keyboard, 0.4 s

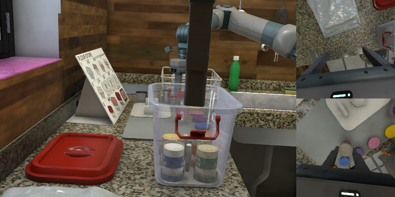R 151 292 1242, 0 100 0, 74 0 68, 53. L 69 82 444, 0 100 0, 14 0 99, 128. Base. Camera 392, 1 23 97, 100 -4 0

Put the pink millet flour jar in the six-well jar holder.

R> a1 r21 s5 x6
